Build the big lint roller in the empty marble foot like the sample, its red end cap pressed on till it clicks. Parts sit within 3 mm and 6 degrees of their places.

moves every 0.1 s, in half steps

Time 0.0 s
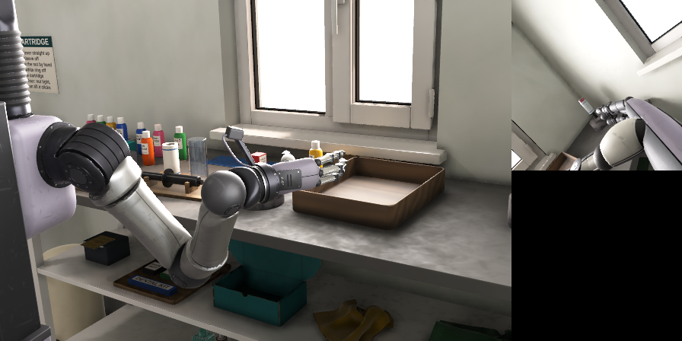C516 R522569499534497594594500466081t513490603i518589604m503590605r489590602e462625514

R498498501
hold
R498498501504500502500
R500496500510502505500
R503496498520504509500
R504494495529504513500
R508494493538506517500
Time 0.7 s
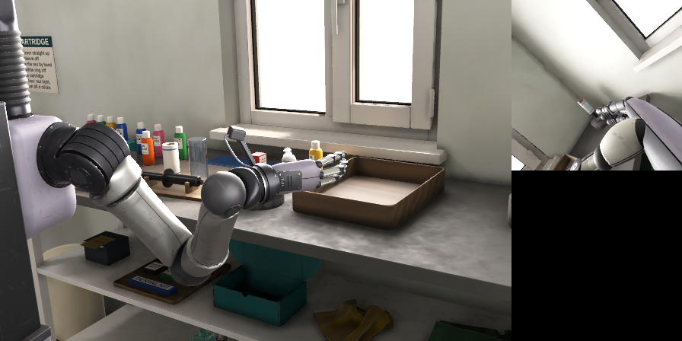C516 R523568498536491593593506465081t513490603i518589604m503590605r489590602e463624516

R508494490547506520500
R510494489557506524500
R511494487565506526500
R514494485574506530500
R516498483582506532500
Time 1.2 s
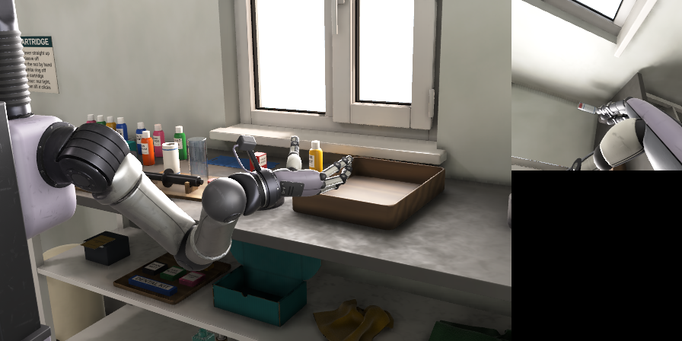C516 R526566495545458579587539471081t513490603i518589604m503590605r489590602e464620525

R516500483592504536500
R516504483598502539500
R516508483605500539500
R518514487613498539500e506438569
R516518492620496540500e504432568
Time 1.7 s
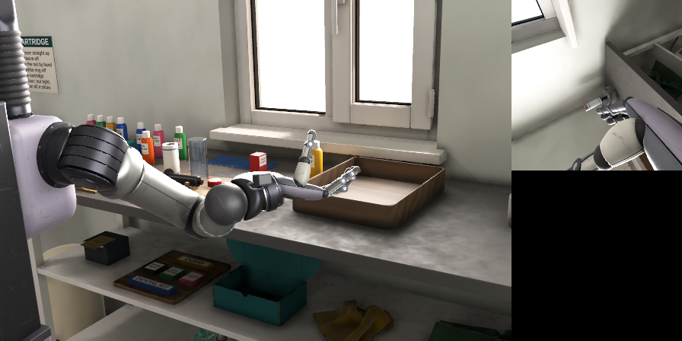C516 R531566490562430534571569513081t513490603i518589604m503590605r489590602e467608540

R516522500625494541500e501424567
R516526507631492542500e500414566
R514528515635490542500e499406559
R513528525639488540500e495398554
R509524534641484541500e493394551
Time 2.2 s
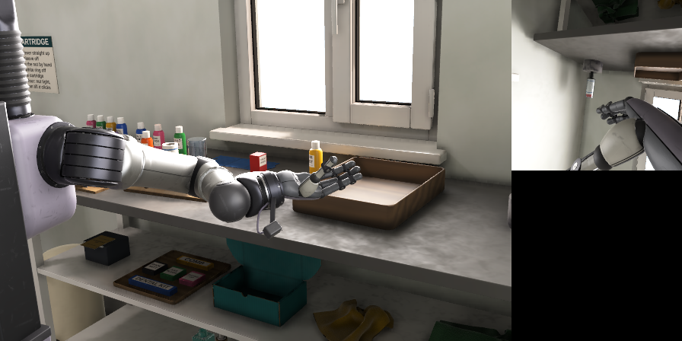C516 R535573489583450474549541577081t513490603i518589604m503590605r489590602e466590554

R507520547643482540500e490386541
R505516558644480541500e486382534
R505510562641482548500
R503506559630482557500
R498504548607484561500e497358488
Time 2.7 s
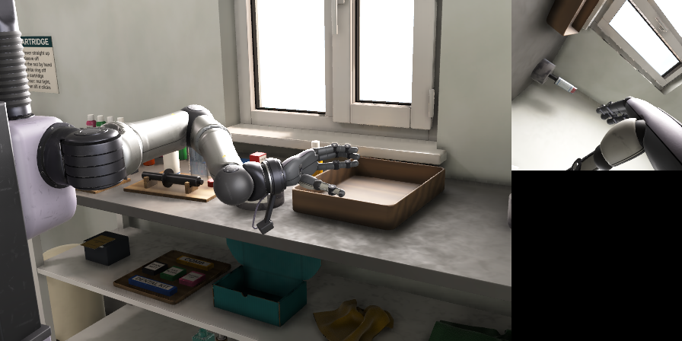C516 R537579501593518467538462584081t513490603i518589604m503590605r489590602e464562561

R492506533585486563500e503366470
R484506524566486563500e503374458
R474506518557486564500e500384451
R463504516553486561500e496392444
R454502514550486559500e494400440
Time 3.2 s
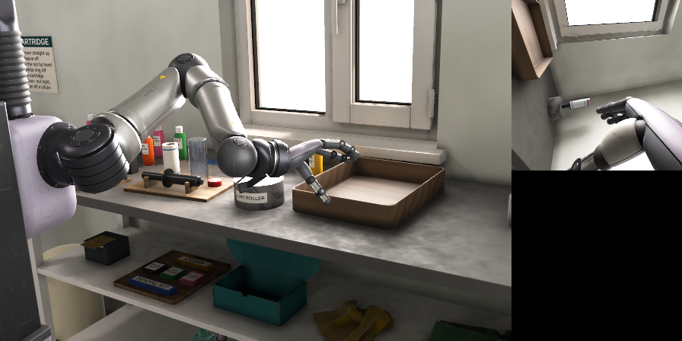C516 R533582508573569500554443562081t513490603i518589604m503590605r489590602e463535553

R448500510547486558500e493406434
R442498509541486557500e490418433
R439498507538486554500e487426433
R438498505533486550500e486436434
R438498502531488547500e486444434
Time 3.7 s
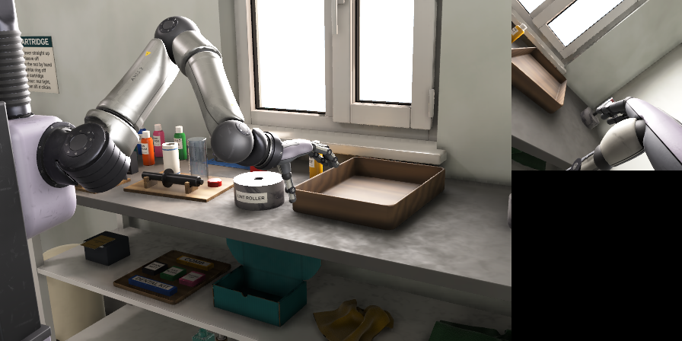C516 R522583510542586528570450551081t513490603i518589604m503590605r489590602e461517539

R439496500527488544500e486452438
R442496497524488539500e487458440
R447496497519488535500e488466446
R451498497517490532500e489472451
R457498498512492528500e490478460
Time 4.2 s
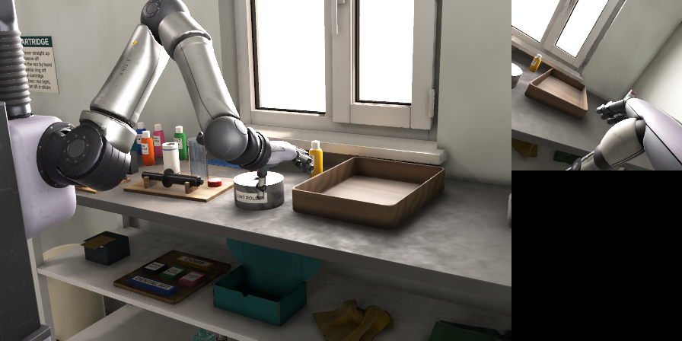C516 R507582510509587548579465549081t513490603i518589604m503590605r489590602e458508526

R463498497512492523500e491482466
R470498497508494516500e492486472
R477498497506496513500e496490479
R486498499502498508500e497494488
hold
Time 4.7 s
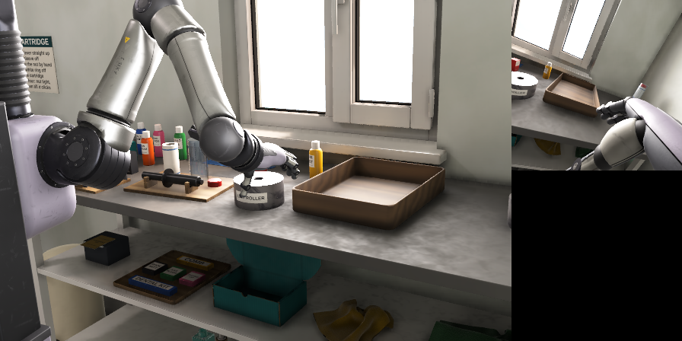C516 R501582510496584554582472551081t513490603i518589604m503590605r489590602e456505520

hold
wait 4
R498498504
hold
R497498502
hold
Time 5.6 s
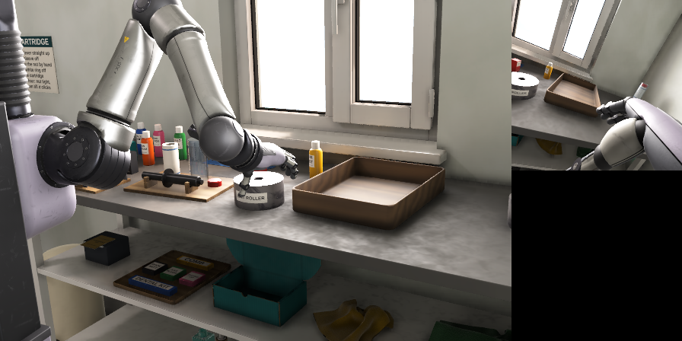C516 R500582510495584554582472551081t513490603i518589604m503590605r489590602e456505521

hold
B501502503
B502507513
B505514528
B507521543
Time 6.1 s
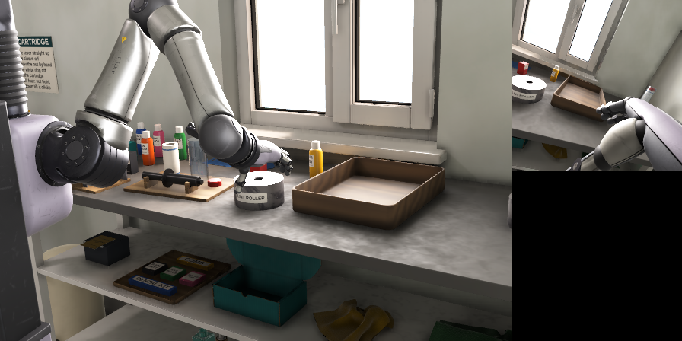C516 R497582519492584554579472555081t513490603i518589604m503590605r489590602e453505526

B509527555
B510533564
B511536570
B511537573
B510537573
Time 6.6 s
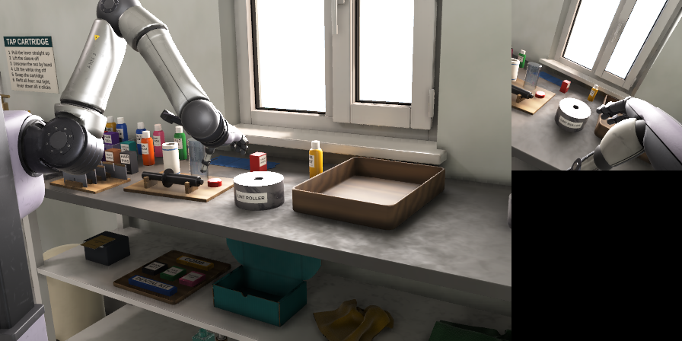C516 R474582560479584549562473573081t513490603i518589604m503590605r489590602e432505553

B510536570
B509532564
B508527555
B507521543
B505515529
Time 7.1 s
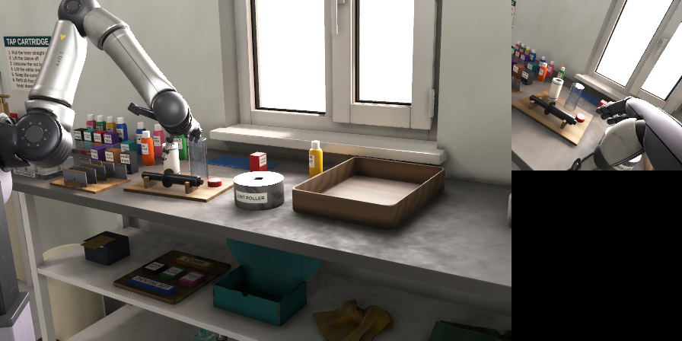C516 R449582587470584544546473584081t513490603i518589604m503590605r489590602e407505573

B503507514
hold
hold
hold
hold
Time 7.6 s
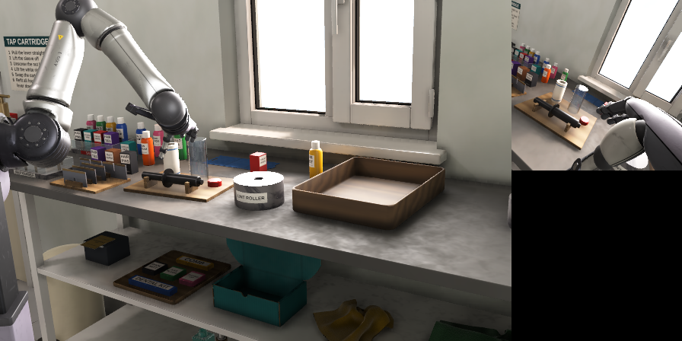C516 R448582588469584544545473585081t513490603i518589604m503590605r489590602e404505575

hold
R497510518t500505501i500495501m500494500r500494500
R499522540t500512501i500488501m500488500r500488500
R499538568t500511501i500487501m500488500r500488500
R498548590t500513500i500488500m500488500r500488500
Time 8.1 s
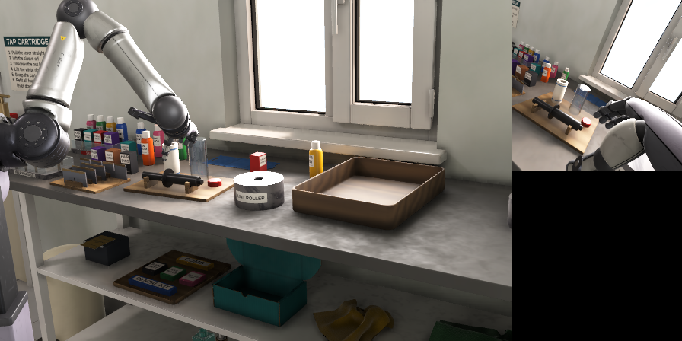C516 R447586596469584544545473585065t513500605i518577606m503578605r490578602e404507578

R498558604500502500500t500511500i500490500m500489500r500489500
R497562611t500510500i500495500m500497500r500494500
R497564614t500503500m500498500r500498500
R497564614t500509500i500496500m500497500r500498500
R498562609t501521497i500488499m500492499
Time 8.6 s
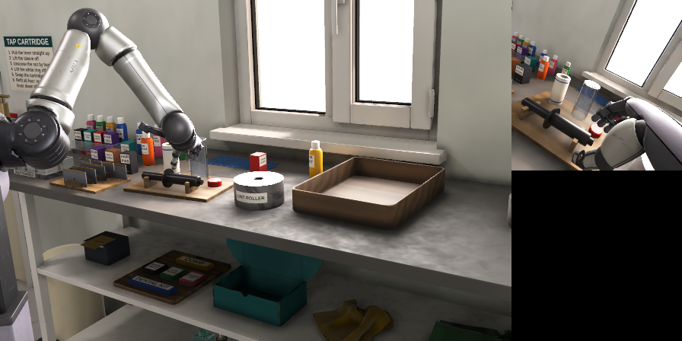C516 R447600620469584544545473585045t513512605i518568606m503570605r490570602e406513586

R499556599t500503500i500498500m500499500
R498544578502502499500t500494500i500502500m500499500
R499530557i500506500m500502500
R498516532
hold
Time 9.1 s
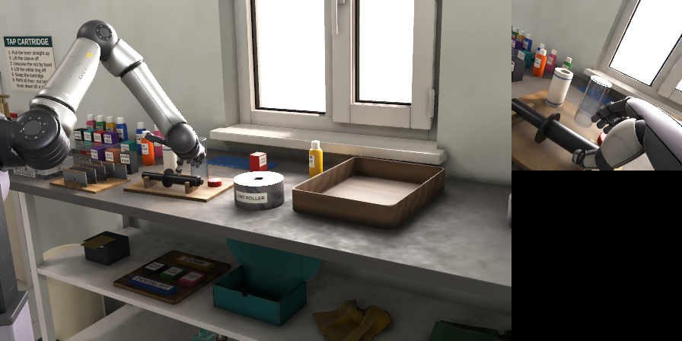C516 R447608634469584544546472584045t513511605i518568605m503569605r490569602e408520593

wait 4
R499498498
hold
hold
R491508508
R483522518500498500500
R477536528
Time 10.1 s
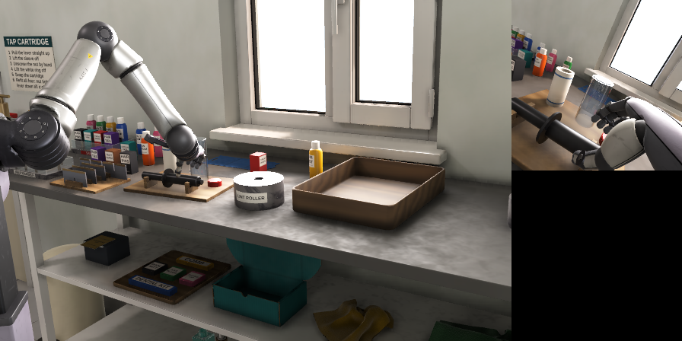C516 R446610636469584544546472584046t513510604i518568605m503569605r490569602e408521594

R474542530
R477540528499498498500
R482532520
R488520512
hold
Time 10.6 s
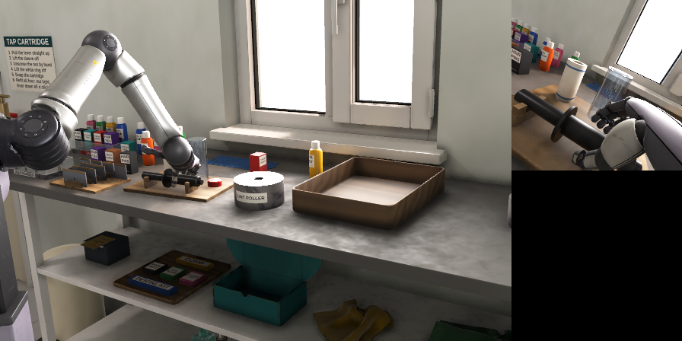C516 R442618641469585543545473585046t513510604i518568605m503569605r490569602e409526597

hold
hold
Rt500505500i500496500m500496500r500496500
Rt500506500i500495500r500495500
Rt500506500i500495500m500495500r500495500
Rt500505500i500495500m500495500r500495500
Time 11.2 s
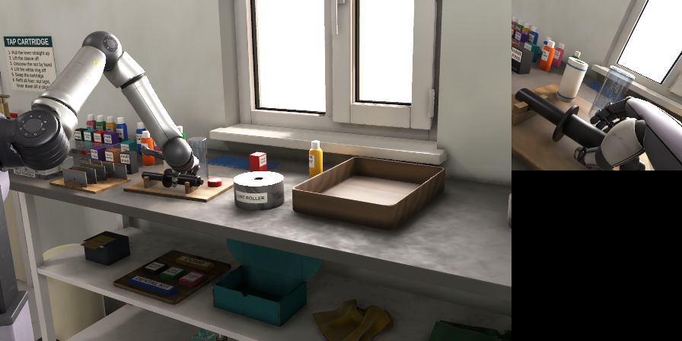C516 R442618641469585543545473585036t513515605i518564605m503564605r490564602e409526598

Rt500504500i500495500m500496500r500495500
Rt500504500i500495500m500496500r500495500
Rt500504500i500495500m500496500r500495500
Rt500499500i500495500m500496500r500495500
Ri500495500m500496500r500495500
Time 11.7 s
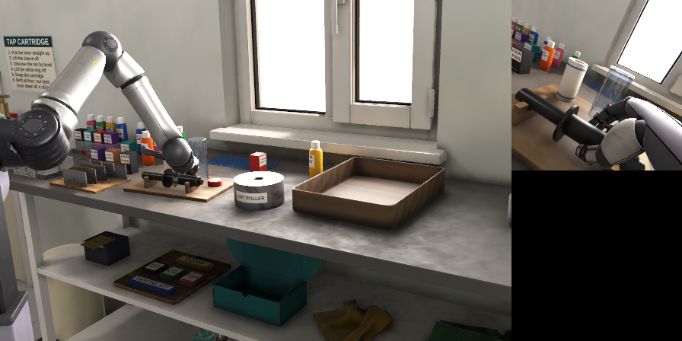C516 R442618641469585543545473585028t513518605i518557605m503558605r490557602e409526598

Ri500500499m500496500r500495500
Ri500501500m500496501r500495500
Rm500496500r500495500
Rm500495500r500494500
Rt500502500m500499500r500499500
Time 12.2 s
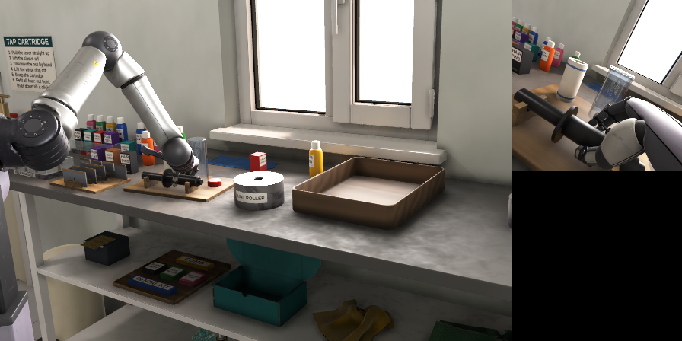C516 R442618641469585543545473585027t513516605i518558605m503554606r489551603e409526598

Rt501512498i500495499m500497499r500498499
Rt501521495i500490497m500495498r500500499
R499494498t502527491i499486495m500492496r500497499
R499476498r501495498
R501456497501500497500t502526491i499486495m501490496
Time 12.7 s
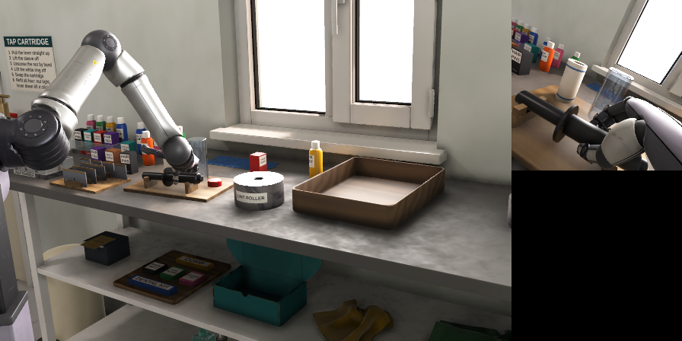C516 R442616641469585543545473585021t512521604i517555605m503553605r490550602e409526597

R506438494498498489500t503527491i500485495r501495498
R515430491496494479500i500484495
R524430486493492469500t503527490r500498499
R531430481491490461500
R534432479490488457500e446478493
